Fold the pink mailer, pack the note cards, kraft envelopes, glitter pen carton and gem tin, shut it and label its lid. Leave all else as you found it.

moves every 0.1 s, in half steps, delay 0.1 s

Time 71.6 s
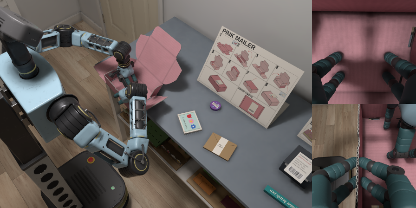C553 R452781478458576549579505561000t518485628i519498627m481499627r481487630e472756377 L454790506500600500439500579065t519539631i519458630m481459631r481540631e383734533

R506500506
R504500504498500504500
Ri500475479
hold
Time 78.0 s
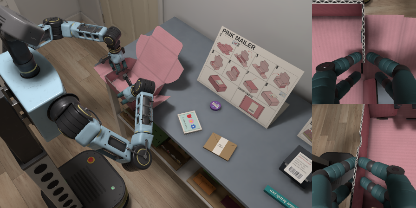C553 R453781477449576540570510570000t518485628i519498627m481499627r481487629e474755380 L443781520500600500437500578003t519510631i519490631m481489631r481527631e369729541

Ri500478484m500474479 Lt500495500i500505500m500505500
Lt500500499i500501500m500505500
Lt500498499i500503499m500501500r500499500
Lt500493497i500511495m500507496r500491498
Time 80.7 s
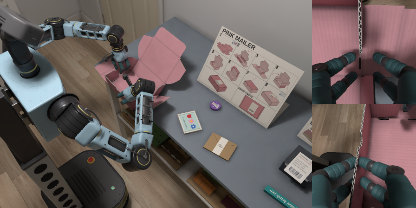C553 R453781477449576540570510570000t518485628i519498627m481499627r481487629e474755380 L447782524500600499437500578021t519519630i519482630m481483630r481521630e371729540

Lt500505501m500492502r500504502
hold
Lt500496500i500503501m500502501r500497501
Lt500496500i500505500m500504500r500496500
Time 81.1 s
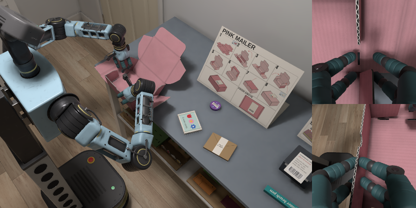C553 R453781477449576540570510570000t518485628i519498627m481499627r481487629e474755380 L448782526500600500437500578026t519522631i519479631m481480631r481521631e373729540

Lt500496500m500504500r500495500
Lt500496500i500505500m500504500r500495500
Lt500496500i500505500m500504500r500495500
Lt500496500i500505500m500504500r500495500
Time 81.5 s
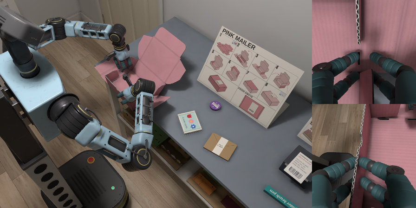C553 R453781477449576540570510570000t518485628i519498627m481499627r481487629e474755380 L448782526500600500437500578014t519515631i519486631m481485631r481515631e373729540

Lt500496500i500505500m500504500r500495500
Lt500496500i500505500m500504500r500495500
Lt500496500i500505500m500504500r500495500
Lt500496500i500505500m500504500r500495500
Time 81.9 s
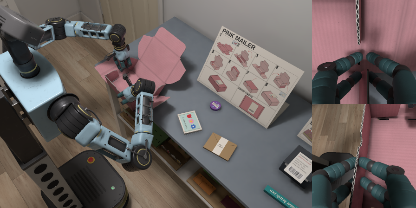C553 R453781477449576540570510570000t518485628i519498627m481499627r481487629e474755380 L448782526500600500437500578003t519511631i519491631m481489631r481510631e373729540

Lt500496500i500504500m500504500r500495500
Lt500496500m500499500r500499500
L496500496t500498499i500504498m500504498r500495498
L490504492i500505497m500505498r500494497
Ri499477484r500537472 L486510488
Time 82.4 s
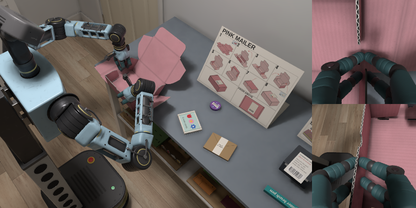C553 R453782477449576540570510570000t518485628i519498627m481499627r481487629e474755380 L448782526500600500437500578000t519507631i519494631m481491631r481507632e372729540

L484512488t500498499
L486512490
L490508492
L494504496t500499499i500502498m500503498r500497498
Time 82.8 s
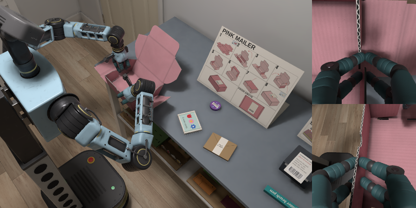C553 R453782477449576540570510570000t518485628i519498627m481499627r481487629e474755380 L446784524500600500437500578000t519508631i519495631m481491631r481507631e371730540

Lt500506500i500494500m500496500r500505500
Lt500514500i500485500m500488500r500514500
Lt500515501i500482501m500485501r500516500
Lm500488500
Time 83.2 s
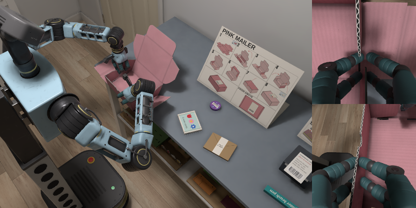C553 R453782477449576540570510570000t518485628i519498627m481499627r481487629e474755380 L446784524500600500437500578008t519514631i519490630m481488631r481511631e371730540

Lt500505500
hold
hold
hold
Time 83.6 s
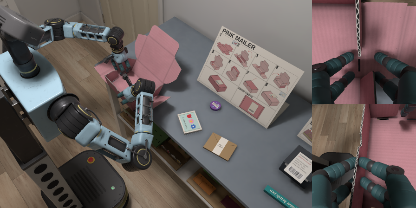C553 R453781477449576540570510570000t518485628i519498627m481499627r481487629e474755380 L446784524500600500437500578032t519524631i519476631m481476631r481524631e371730540

hold
Rt501519491i499477483m499475480 L492494496500492500500t500499500i500501500m500501500
L488490492500484500500
L484486488500478500500
L484484488500476500500
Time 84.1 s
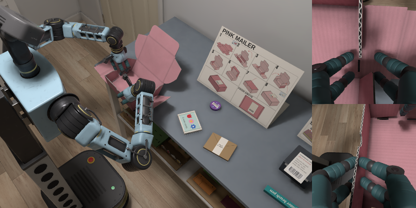C553 R453781477449576540570510570000t519485628i519498627m481499627r481487629e474755380 L445783523500600500433500575031t519523631i519476631m481476631r481524631e370730540

L488488490
L492494494500490500500
hold
Lt500495500i500505500m500504500r500495500
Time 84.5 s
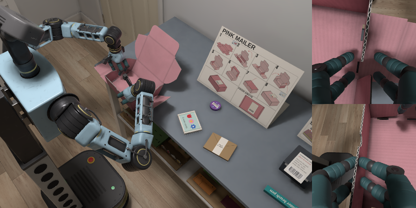C553 R453781477449576540570510570000t519485628i519498627m481499627r481487629e474755380 L443782522500600500427500568030t519523631i519477631m481477631r481524631e369730541

L498498500
Lt500495500i500505500m500504500r500495500
Lt500495500i500505500m500504500r500495500
Lt500495500i500505500m500504500r500495500
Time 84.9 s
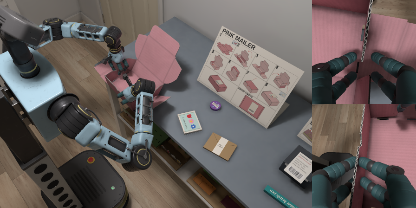C553 R453781477449576540570510570000t519485628i519498627m481499627r481487629e474755380 L443781522500600500427500568019t519517631i519482631m481481631r481519631e369730541

Lt500495500i500505500m500504500r500495500
Lt500495500i500505500m500504500r500495500
Lt500495500i500505500m500504500r500495500
Lt500495500i500505500m500504500r500495500
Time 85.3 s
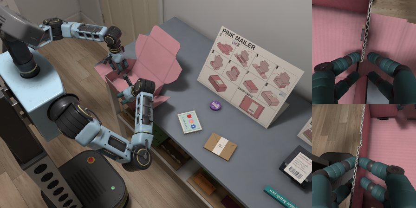C553 R453781477449576540570510570000t519485628i519498627m481499627r481487629e474755380 L443781522500600500427500568008t519512631i519487631m481485631r481514631e369730541

Lt500495500i500505500m500504500r500495500
Lt500495500i500505500m500504500r500495500
Lt500499500i500501500m500504500r500495500
Lt500499499i500502499m500499500
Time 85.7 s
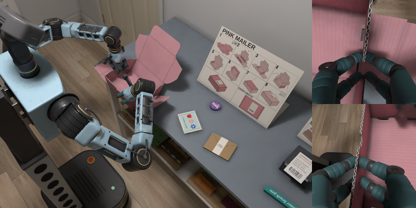C553 R453782477449576540570510570000t519485628i519498627m481499627r481487629e474755380 L443781522500600500427500568000t518507632i519491632m481490631r481509631e369730541

Lt500494497i500510495m500507497r500493496
Rt499518491m500475481r500537471 Lt500488494i500518491m500514493r500486492
Lt500485493i500522488m500520490r500482489
Lt500486493
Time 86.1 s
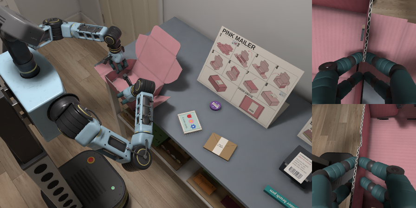C553 R453781477449576540570510570000t518485628i519498627m481499627r481487629e474755380 L443782522500600500427500568000t518506631i519492631m481491630r481506630e369730541

Lr500484491
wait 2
L498506492500506500500
L496512484500512500500
L496518478500518500500
L496524474500518500500
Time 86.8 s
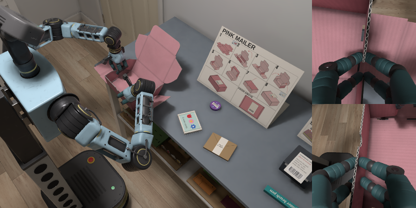C553 R453782477449576540570510570000t518485628i519498627m481499627r481487629e474755380 L443782521500600500429500570000t518506630i519492631m481492630r481506630e369730541

L496532474500518500500
L496538476500514500500
L498540476500510502500
L498540480
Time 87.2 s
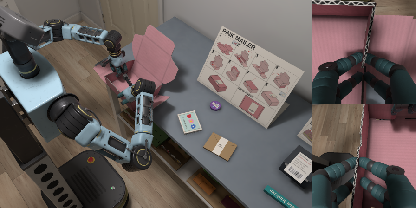C553 R453782477449576540570510570000t518486628i519499628m481499627r481487629e474755380 L443785517501600500436500577000t517505630i519492631m481492630r481506630e370732540

Rt501517492i500475481r500537470 L498536484
Rt501515493i500473480 L496534490m500517491r500483491
L496534494
L498534494
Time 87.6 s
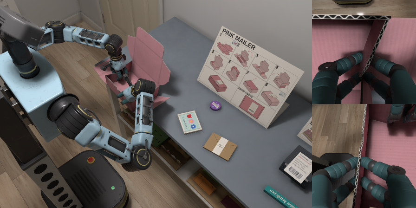C553 R453782477449576540571510570000t519487627i519500628m481499627r481487629e474755380 L444788515500600500437500578000t517505630i519492631m481492630r481506630e371733539

L498530496
hold
hold
Ri500473479
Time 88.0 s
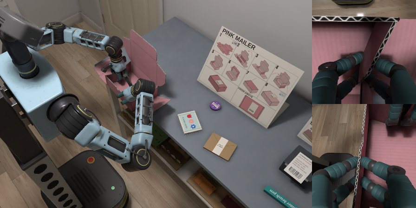C553 R453782477449576540571511570000t519487628i519500628m481499627r481487629e474755380 L444790514500600500437500578000t517506630i519493630m481492630r481506630e371734538

hold
hold
hold
hold
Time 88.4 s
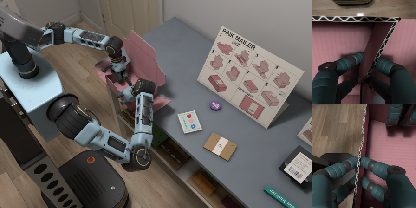C553 R453782477449576540571511570000t519487628i519500628m481499627r481487629e474755380 L444790514500600500437500578000t517506630i519493630m481492630r481506630e371734538

Rt500508497i500485491m500486492r500522488
Rt500501500i500501500m500501500r500501500
Rt500498500i500502500m500502500r500498500
Rt500496500i500504500m500504500r500496500
Rt500496500i500503500m500504500r500496500
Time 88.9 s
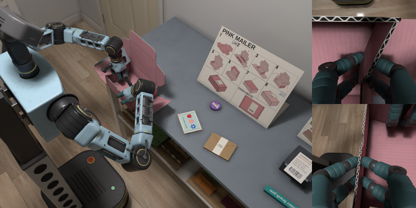C553 R453781477449576540571510570000t519486628i519503629m481501628r481485630e474755380 L444790514500600500437500578000t517506630i519493630m481492630r481506630e371734538

hold
Rt500502500i500502500r500500499
Rt500501501i500512501m500512502r500499500
Rt500499502i500513502m500513503r500498501
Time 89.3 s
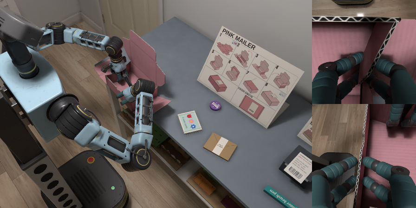C553 R453781476449576540570510571006t519483628i519506629m481505628r481482630e474755380 L444790514500600500437500578000t517506630i519493630m481492630r481506630e372734538

Rt500496502i500512501m500513502
Ri500507501m500508502r500498501
Rt499497501i500504501m500505501
R500484498
